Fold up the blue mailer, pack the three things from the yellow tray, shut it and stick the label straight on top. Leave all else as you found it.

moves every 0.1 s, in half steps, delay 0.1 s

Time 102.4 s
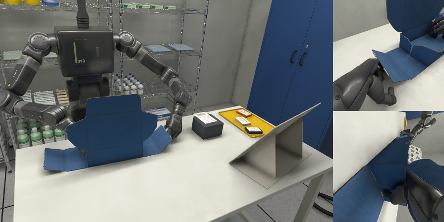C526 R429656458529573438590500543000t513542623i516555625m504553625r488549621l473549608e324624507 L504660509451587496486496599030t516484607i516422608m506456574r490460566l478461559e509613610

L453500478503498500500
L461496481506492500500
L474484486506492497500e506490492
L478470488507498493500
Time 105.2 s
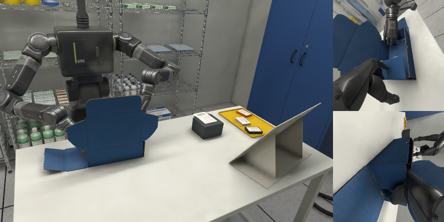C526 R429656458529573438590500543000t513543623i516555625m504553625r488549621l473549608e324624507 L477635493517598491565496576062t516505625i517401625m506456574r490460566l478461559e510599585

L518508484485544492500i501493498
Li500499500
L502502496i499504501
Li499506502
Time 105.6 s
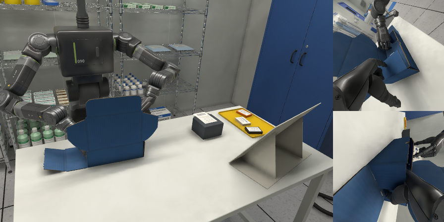C526 R429656458529573438590500543000t513543622i516555625m504553625r488549621l473549608e324624507 L479636490516596478582499557073t515512623i517392623m506456574r490460566l478461559e510600585

Li499508502
L503502497501500499500i499509503
Li499509503
Li500509502
Li500509502
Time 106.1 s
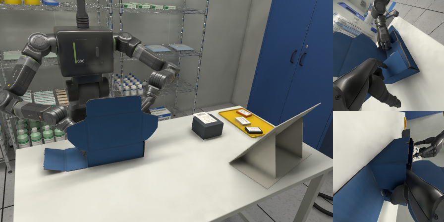C526 R429656458529573438590500543000t513543622i516555625m504553625r488549621l473549608e324624507 L479635490517596478582499557070t515512623i516398624m506456574r490460566l478461559e510600585

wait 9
Li501503501
hold
hold
hold
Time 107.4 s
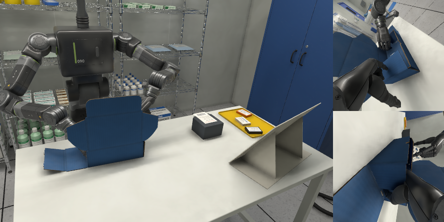C526 R429656458529573438590500543000t513543622i516555625m504553625r488549621l473549608e324624507 L479635490516596478582499557067t515512623i515404626m506456574r490460566l478461559e510600585

Li502502500
hold
Li502501500
hold
Li501502501
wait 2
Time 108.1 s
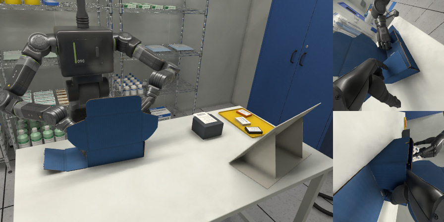C526 R429656458529573438590500543000t513543622i516555625m504553625r488549621l473549608e324624507 L480635490517596478582499557068t515512623i516403626m506456574r490460566l478461559e510600585

L500504500
hold
hold
Li501501500
hold
Li501500500
hold
hold
Li501501500
hold
hold
hold
Li501502501
hold
Li502503501
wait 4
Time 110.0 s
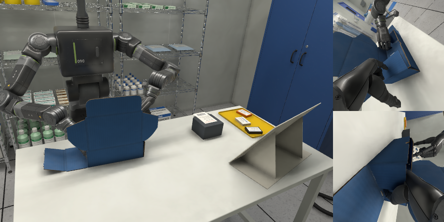C526 R429656458529573438590500543000t513543622i516555625m504553625r488549621l473549608e324624507 L479635490517596478582499557068t515512623i516403626m506456574r490460566l478461559e510600585

Li501502500
hold
hold
Li501502501
Li501503501
hold
hold
Li501503501
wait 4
Li501502500
hold
Li501501500
hold
hold
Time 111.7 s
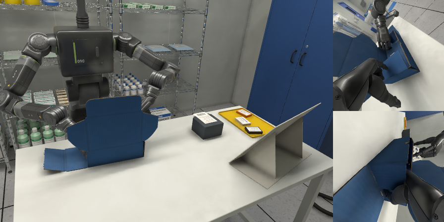C526 R429656458529573438590500543000t513543622i516555625m504553625r488549621l473549608e324624507 L479635490517596478582499557068t515512623i515403626m506456574r490460566l478461559e510600585

Li502502501
hold
Li502503501
hold
hold
Li501502500
hold
hold
Li501502501
Li501503501
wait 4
Li500491498
Li501491498m500500506r500501502
Li503492498m499494525r500503515l501503508
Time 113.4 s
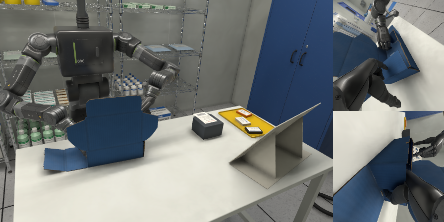C526 R429656458529573438590500543000t513543622i516555625m504553625r488549621l473549608e324624507 L480635490517596479582498557070t515512623i515399625m506456575r490460566l478461559e510600585

Lm498469544r498485543l500497531
Lm499445542r497446552l496470547
Li502500500m501450524r497433535l491439534
Lm499468505r500457512l492444512
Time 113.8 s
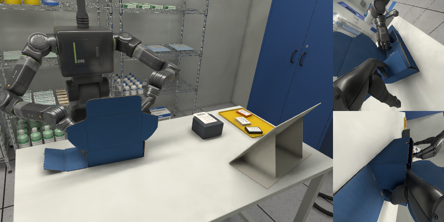C526 R429656458529573438590500543000t513543622i516555625m504553625r488549621l473549608e324624507 L480636490517596479582498557092t515512623i518394624m505416625r487429620l475446603e510600585

Li503500500m499486499r501482499l499470496
Li503501501m499490499r500492499l501489495
Li504501501l501493496
Lm500499500
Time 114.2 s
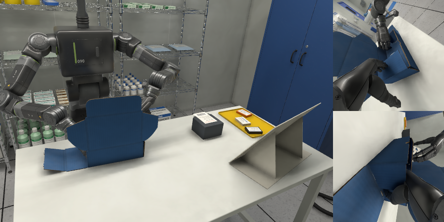C526 R429656458529573438590500543000t513543622i516555625m504553625r488549621l473549608e324624507 L480636490517596479582498557096t515512623i519394624m504394625r488397622l472401605e510600585

hold
R497524500503500503500t507533481i503478490m501489494r500496498 L499506484496506504500t500492501i501505501m500506500r500505500l500502502
R499514499501500501500t508535479i503477489 L499512460487518512500i500505501
R499510499i502476489r501496498 L500516449479526519500t499491501i500508501m500510500r500509500l500507504
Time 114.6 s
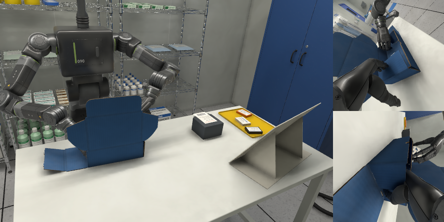C526 R429656457529573438591500543000t514543622i519556626m504552625r487549621l473549608e324624507 L479636488514596476583501555096t516508624i522397625m504396625r487396622l472397603e509600585

Ri499476488 L500518462476526522500i499507500m500505500r500504499l500504502
L501516480475522520500t500495500i500506500m500505500r500504500l500504502
L498512489475520517500t500496500i500506500m500505500r500504500l500504502
L492508488478518515500t500494500i500507500m500505500r500505500l500505502
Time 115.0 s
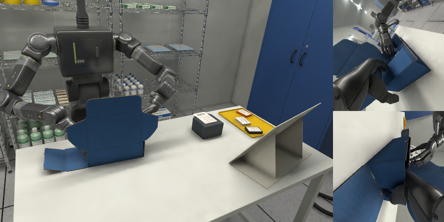C526 R429656457530573438590499543000t516543622i521556626m504552625r488549621l473549608e324624507 L478639482498593463589519541083t515501624i521404625m504403625r487402622l472404607e505606583

L491508487480518513500i500506500m500505500r500504500
L489506488483516510500t500495500i500506500m500505500r500505500l500504501
L492504491488512505500m500505500r500505500l500503501
L492502494490508501500t500495500i500506500m500505500r500505500l500505501
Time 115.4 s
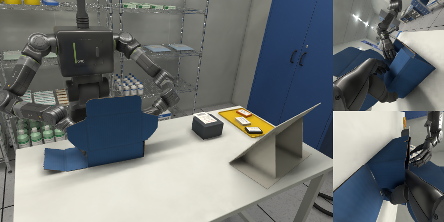C526 R429656457529573438590499543000t516543622i521556626m504552625r488549621l473549608e324624507 L476640479484586451591532526070t515495624i521411625m504410625r487408622l472409609e502611582

L493500495492508500500m500505500r500505500
L492506497493504495500t500495500i500506500m500505500r500505500l500505500
L487510498496498487500t500495500m500505500r500505500l500504500
L484520501500490476500t500495500i500506500m500505500r500505500
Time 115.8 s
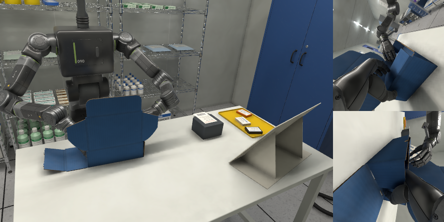C526 R429656457529573438590499543000t516543622i521556626m504552625r488549621l473549608e324624507 L474640478482583447592533520057t515489624i521418625m504417625r488416622l472416610e500612580

L486526502502482466500t500501500m500505500r500505500l500504500
Rt504534480 L488530505503480465500t501501500i500505500m500505500r500505500
L493526507503484470500i500499500m500505500r500505500l500503500e516490515
L500522508501488477500m500505500r500505500l500503500
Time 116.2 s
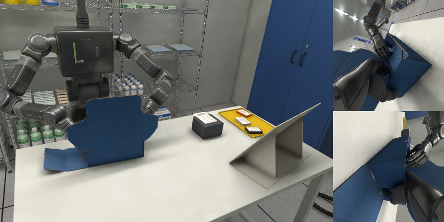C526 R429656457529573438590499543000t516543622i521556626m504552625r488549621l473549608e324624507 L473645478506585447594512530052t515490624i520423625m504423625r488422622l472421610e502612584

L504520507500488479500m500505500r500505500l500504500
L507520507497490484500m500505500r500505500
L507518505493498493500t500498500m499500500r500503500l500503500
L511518506490504501500t501491500i500504500m500501500r500501500
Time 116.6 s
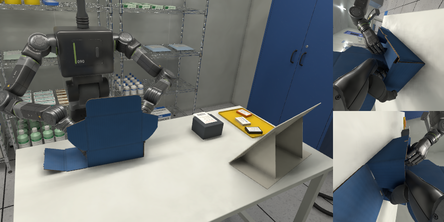C526 R429656457530573438590499543000t516543622i521556626m504552625r488549621l473549608e324624507 L474649480520583447593501537051t515490624i521420625m504428625r488428622l472425610e504611586

L514518506487506504500
L514516506488506505500t500492499i500505500m501502499r500501500l501502500
L513512505490508507500t500494499i500505500m500504499r500503500l501504500
L513508505491510508500t500495500i500505500r500504500
